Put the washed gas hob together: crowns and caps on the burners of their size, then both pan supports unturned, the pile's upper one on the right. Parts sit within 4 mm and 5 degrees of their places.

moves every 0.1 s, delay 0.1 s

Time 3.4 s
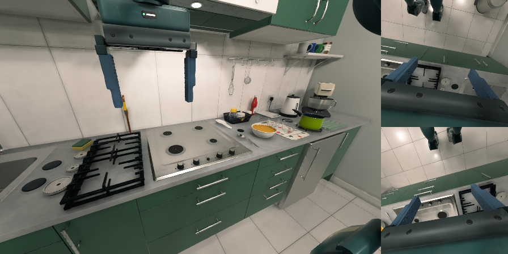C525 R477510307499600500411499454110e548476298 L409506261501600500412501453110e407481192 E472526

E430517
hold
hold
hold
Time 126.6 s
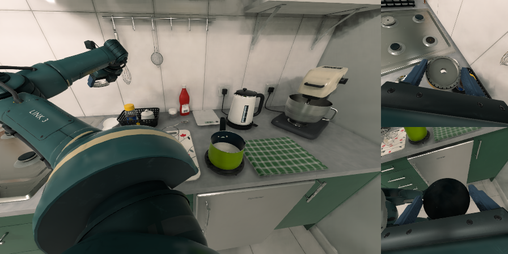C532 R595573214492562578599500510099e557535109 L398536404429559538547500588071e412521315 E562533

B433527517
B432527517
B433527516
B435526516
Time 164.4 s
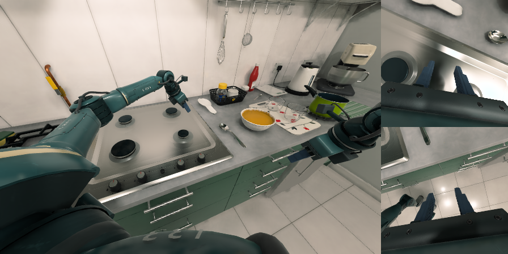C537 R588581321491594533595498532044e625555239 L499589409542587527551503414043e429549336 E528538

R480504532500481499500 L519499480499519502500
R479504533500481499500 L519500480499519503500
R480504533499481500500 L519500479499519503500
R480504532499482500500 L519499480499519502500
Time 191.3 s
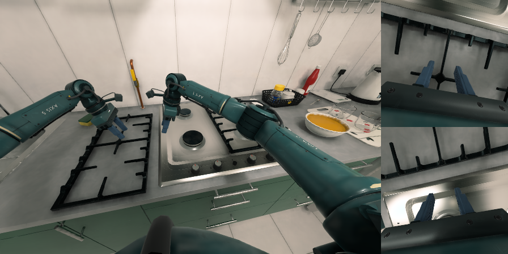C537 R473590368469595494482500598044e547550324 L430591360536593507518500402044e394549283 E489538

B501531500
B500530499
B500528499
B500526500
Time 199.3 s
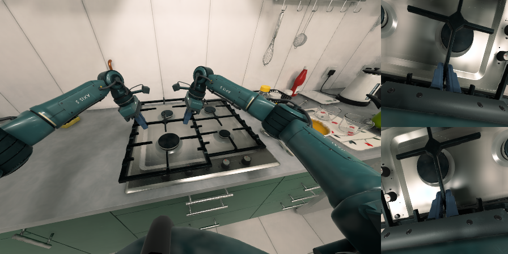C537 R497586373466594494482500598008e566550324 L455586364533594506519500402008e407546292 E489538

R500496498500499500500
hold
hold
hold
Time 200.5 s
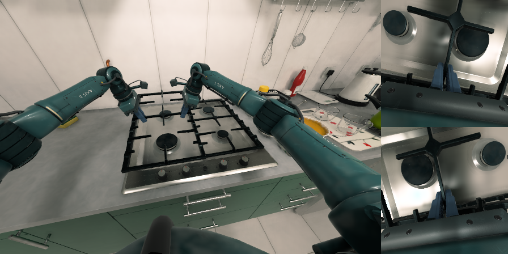C537 R492583387464593506482487597008e557545324 L450583378531593519519513403008e413543296 E489538

R492493525510500502500 L491493524510500502500
R495494517507500502500 L494494516507500502500
R498494510504500501500 L497494508504500501500
R499494504 L498494502502500501500
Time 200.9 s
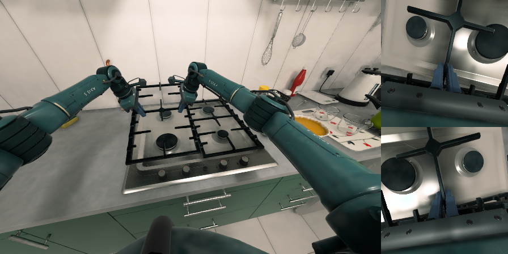C537 R489583395462591515482477596008e552544324 L447583386530591528519523405008e416542297 E489538

L499494499
R501495499501501501500
hold
hold
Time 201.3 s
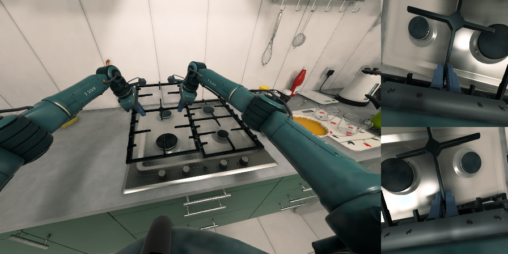C537 R489583396462591516482476595008e550543324 L447583387529591529519524405008e416542297 E489538

R502501500 L501500499
R502507501 L502507500
R503515502 L503515501
R504519503 L503519502
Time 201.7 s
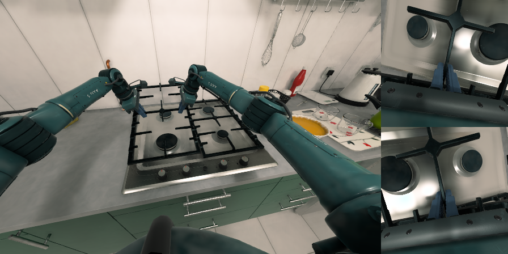C537 R490586396462591516482476595008e550544324 L448586388529591529519524405008e417543298 E489538

R503518502 L502517502
R502513502 L501513501
R500510501 L500510500
R500510500 L499510499
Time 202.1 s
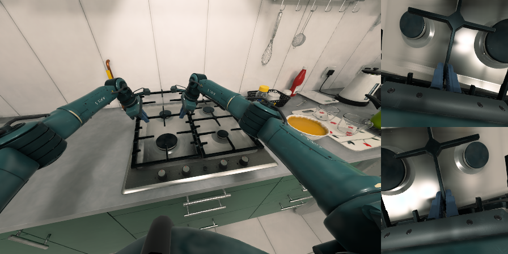C537 R491595398462591516482476595008e549548324 L448595389529591529519524405008e420547298 E489538

R500510501 L499510499
R500510501 L500510500
R500513502502501500500 L500510501
R501509502 L500509500
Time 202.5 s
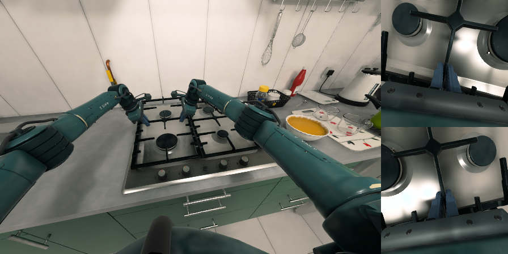C537 R490601398462591515482477596008e546550323 L448601390529591528519523405008e422549299 E489538

R503505502 L502505500
R504500502 L504501500
R504500501 L503501500
R502501501 L502502500
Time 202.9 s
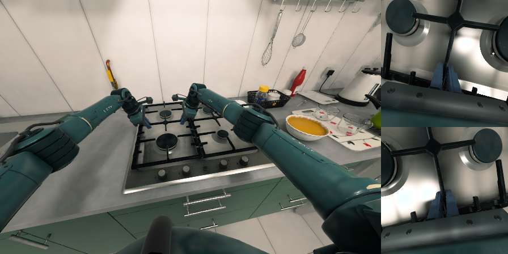C537 R491605399463591515482477596009e546552323 L449605390529591528519523405009e425551299 E489538

R501500501
L500500499
hold
hold
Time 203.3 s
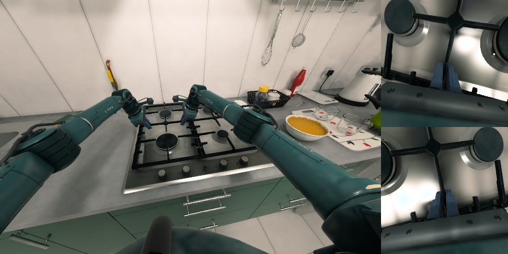C537 R491606399462591515482476595009e546553323 L449606390529591528519524405009e425551300 E489538

R500500501501501500535 L501503500501501500535
hold
hold
hold
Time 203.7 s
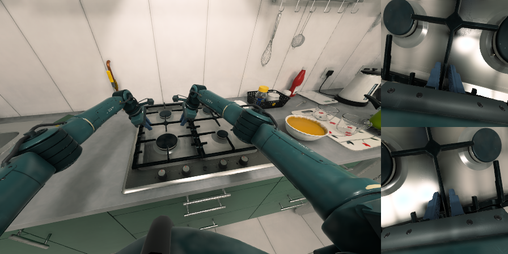C537 R491606400462591516482476595025e545552323 L450606391529591529518524405022e426552300 E489538

hold
hold
R500499500 L500499500
R501494499 L500493499
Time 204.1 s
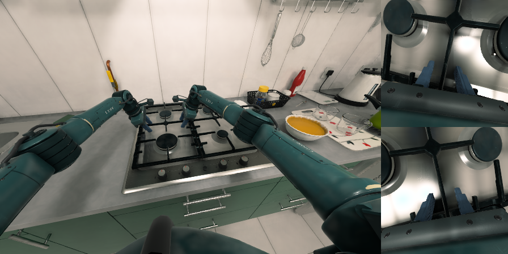C537 R491606400462591516483475595044e545553323 L449606391529591529518525405044e425552300 E489538

R501486497 L500486497
R502476495 L500476495
R503470492500500500540 L500470492500499499540
R510471484498504500540 L497470482499495498540
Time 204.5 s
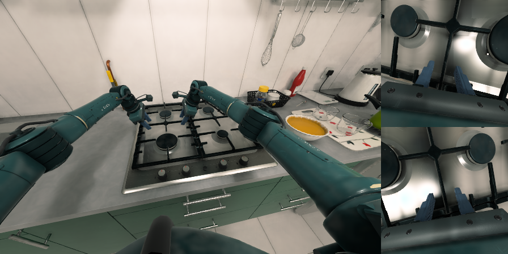C537 R492599398462591517483475595044e549551324 L449599389529591529518525405044e422550299 E489538

R518475474496509501540 L493475470497490497540
R526478464494514502540 L490478458496486496540
R530480457493516503540 L489480451495484495540
R532480454492517503535 L488480447494483494534
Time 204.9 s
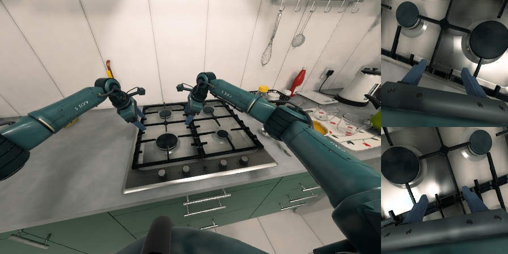C537 R500588386463591517498480598079e568551324 L446589375528591530534520408080e405548292 E489538

R532481455492516503500 L488481447494483494500
R532481456492516503500 L487481447494483494500
R531481456492517503500 L487481448494483495500
R529482458493516503500 L489481452495484495500
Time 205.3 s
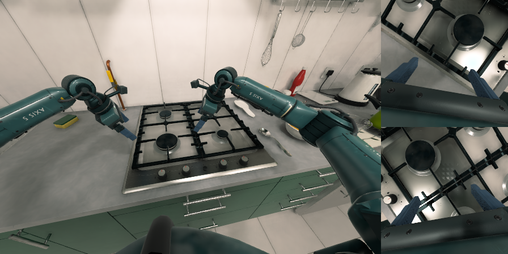C537 R513580368463591518522490597109e590551317 L441580353528591530557509418109e387546277 E489538

R527484462493514502500 L490484456495486495500
R520488472494510502500 L493488467496490496500
R512493483496506501500 L495493479497493498500
R506497493 L498497491
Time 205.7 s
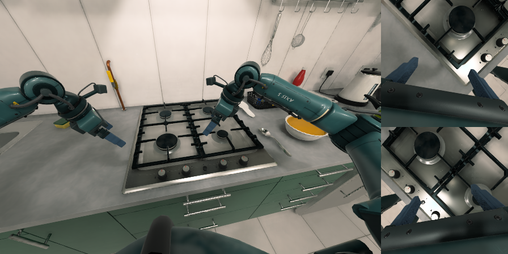C537 R523574354463591517540499592109e604549310 L437574337528591530571502429109e378544264 E489538

R502499498499501500500
hold
hold
hold
hold
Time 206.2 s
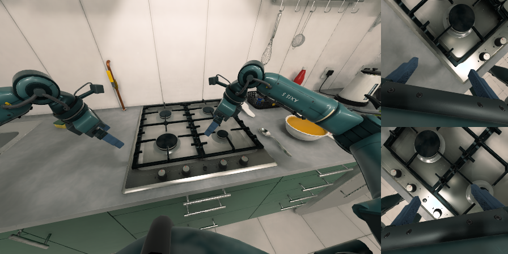C537 R523574353463591517541500591109e605549308 L437574335528591529572501430109e377544262 E489538

B500499503
B498496512
B496490524
B494484538
B493479549
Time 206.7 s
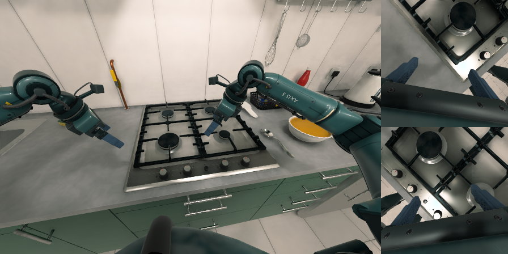C537 R523574353463591517541500591109e605549310 L437574335528591529572500430109e377544260 E489538

B491476559
B490472568
B489469574
B489468577
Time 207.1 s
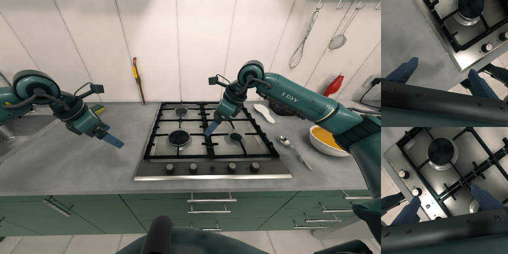C537 R523574353463591517541500591109e605549308 L437574335528591529572500430109e377544262 E489538

B490468578
B490468578
B490468576
B490471569
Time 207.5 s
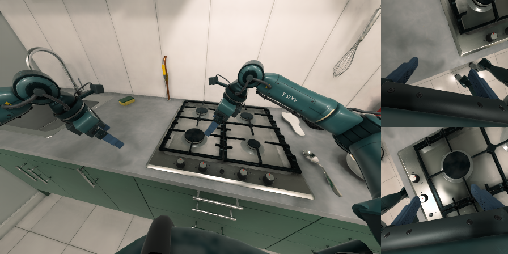C537 R523574353463591517541500591109e605549308 L437574335528591529572500430109e377544262 E489538

B491475561
B492479552
B494484541
B496488529
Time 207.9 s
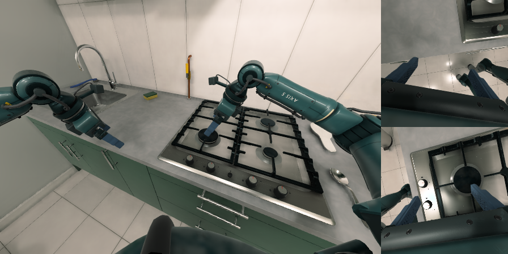C537 R523574353463591517541500591109e605549309 L437574335528591529572501430109e377544262 E489538

B498494515
hold
hold
hold
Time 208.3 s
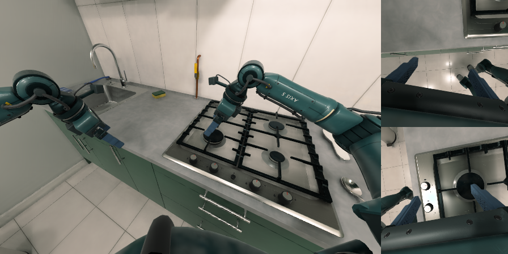C537 R523574353463591517541500591109e605549308 L437574335528591529572501430109e377544262 E489538

hold
hold
R506501502500501500482
R513503506500503500500
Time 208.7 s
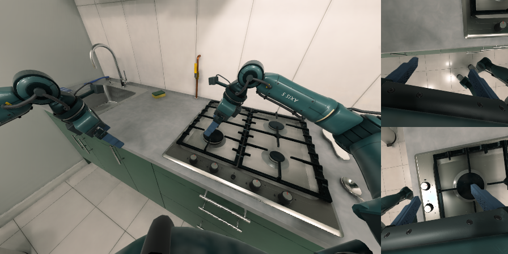C537 R524574353463591517541500591106e606549308 L437574335528591529572500430109e377544262 E489538

R525505511500506500500
R536507516500509500500
R545509520500512500500
R549510521500512500500
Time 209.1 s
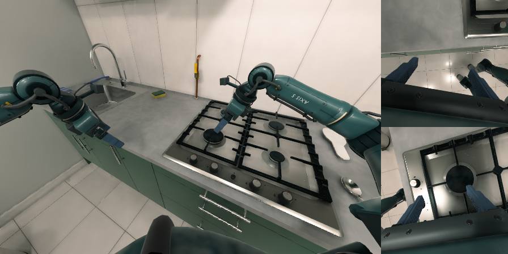C537 R536576358465591521550500587091e610549304 L437574335528591529572500430109e377544262 E489538

R550510522500512500500
R552511523500513500500
R552511523500513500500
R550510522500512500500
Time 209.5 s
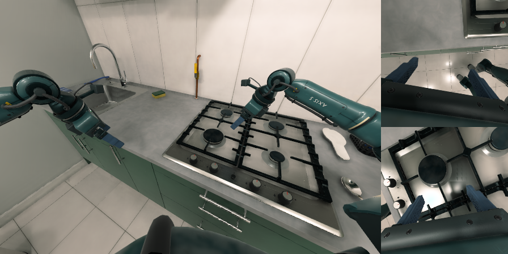C537 R557581367469591526565500576091e618549296 L437574335528591529572500430109e377544262 E489538

R551510522500513500500
R552511522500513500500
R552511522500513500500
R551510522501513500500
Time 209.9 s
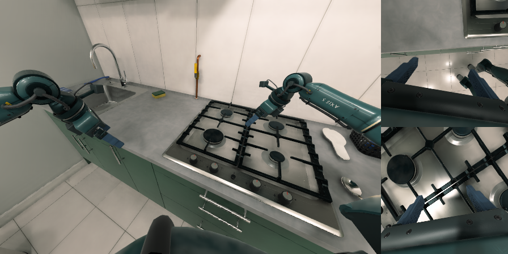C537 R579585376474591531578501563091e621549291 L437574335528591529572501430109e377544262 E489538

R551511522501513499500
R552511522500512499500
R551512522500512500500
R550512522500513500500
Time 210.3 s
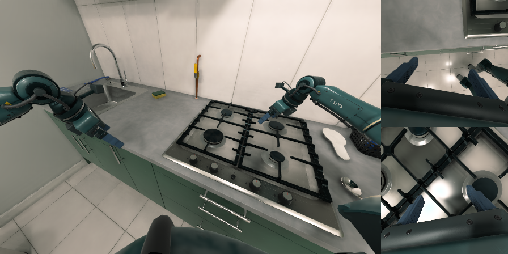C537 R601590385480591535588500548091e621549291 L437574335528591529572501430109e377544262 E489538

R547512521501512499500
R541510518501510499500
R530507513500508499500
R518504509500505500500
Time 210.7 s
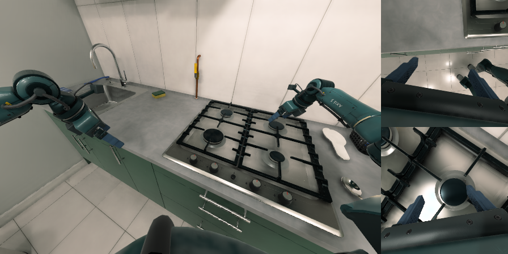C537 R620594392486591538594500533091e617550297 L437574335528591529572501430109e377544262 E489538

R508502505
hold
hold
hold
R499505499
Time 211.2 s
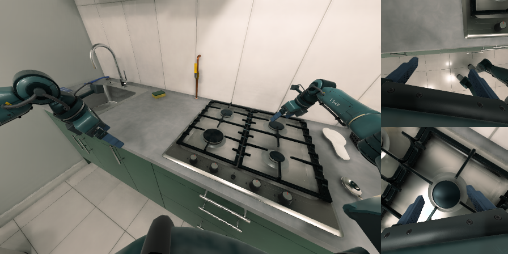C537 R623595394487591539595500531091e614550300 L437574335528591529572501430109e377544262 E489538

R499510499
R499513499500501500500
R499514499
R499513499
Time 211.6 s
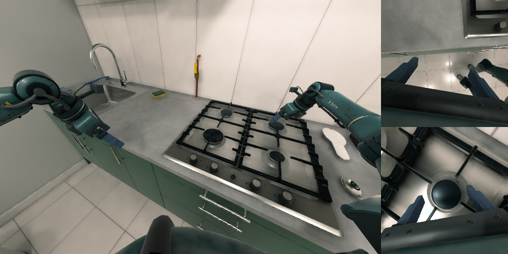C537 R622599394488591539595500530091e615552299 L437574335528591529572500430109e377544262 E489538

R500512500
R500511500
R500510500
hold
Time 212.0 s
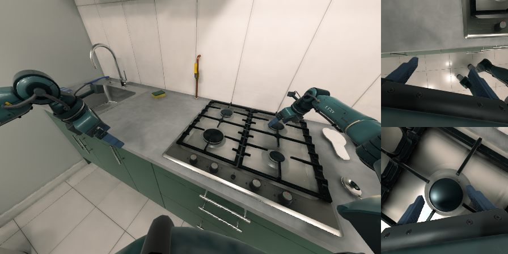C537 R622604394488591539595500530091e614554299 L437574335528591529572500430109e377544262 E489538

R500502500
hold
R500500500500500500460
R500500500500500500460
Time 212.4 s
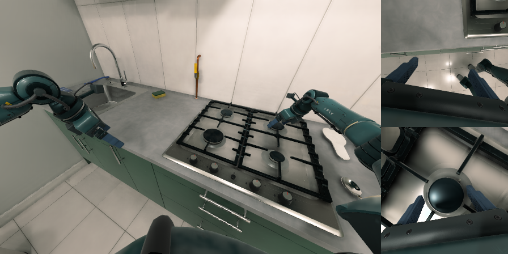C537 R622605394488591539595500530088e614554299 L437574335528591529572501430109e377544262 E489538

R500500500500500500460
R500500500500500500460
R500500500500500500490
R500500500500500500490
R500500501500500500490
R500501501
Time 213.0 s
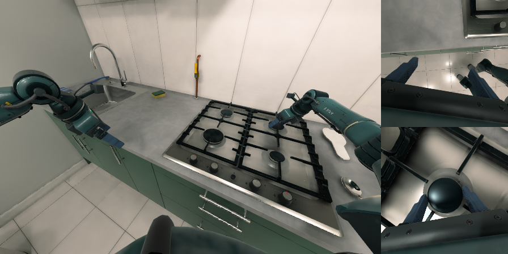C537 R622605394488591539595500530074e614554299 L437574335528591529572501430109e377544262 E489538

R501501502
R501501502
R501502502
hold
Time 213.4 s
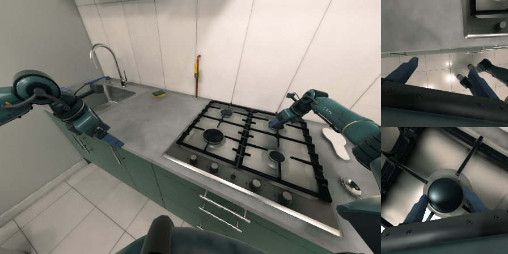C537 R623605394488591539595500530074e613554300 L437574335528591529572501430109e377544262 E489538

hold
R500502501500500500517
hold
hold
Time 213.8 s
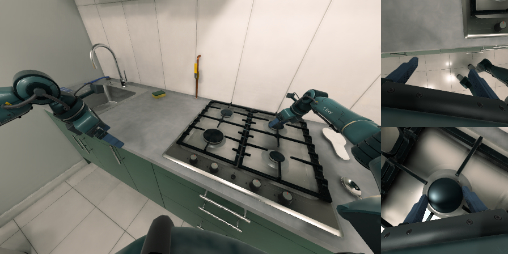C537 R623606395488591539595500530082e613554300 L437574335528591529572501430109e377544262 E489538

hold
R500498500
R500495500
R500489500
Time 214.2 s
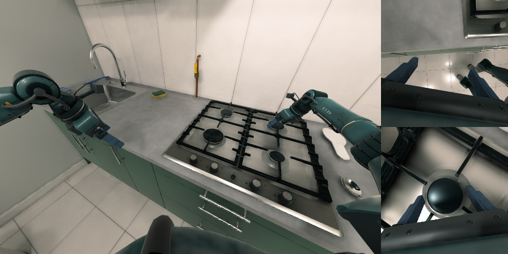C537 R623606395488591539595500530091e613554300 L437574335528591529572500430109e377544262 E489538

R500481500
R500475500
R501478500
R501485500
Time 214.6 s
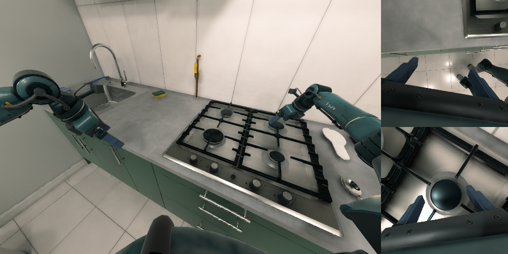C537 R623598395488591539595500530091e614551300 L437574335528591529572501430109e377544262 E489538

R500492500
hold
hold
hold
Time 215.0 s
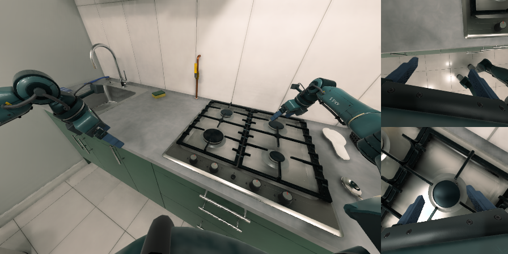C537 R623594395488591539595500530091e614550300 L437574335528591529572501430109e377544262 E489538

R494499497500498500500
R487498494500496500500
R475495489500494500500e512497487
R463492485500491500500
